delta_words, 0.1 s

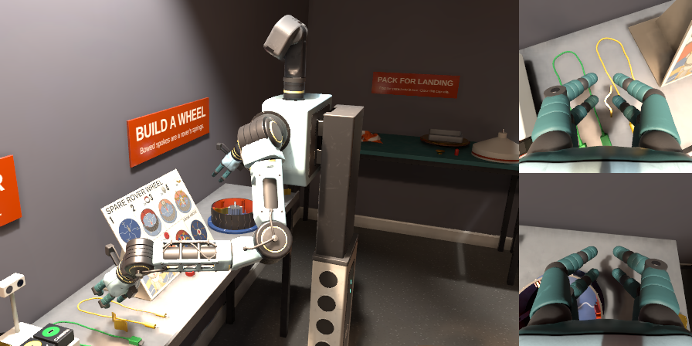R -157 595 1844, -55 74 39, 34 -23 91, 20, tips 19 -18 131, 19 18 131, -19 18 131, -19 -18 131. L -370 666 1038, -50 74 45, 67 0 74, 20, tips 19 18 131, 19 -18 131, -19 -18 131, -19 18 131. Base. Camera 762, 1 30 95, 100 -2 0

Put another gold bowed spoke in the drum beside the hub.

R right 0t500500500i500501500m500500500r500500500 L left 1 down 17 close 1t500500500i500500500m500500500r500500500 B500500500
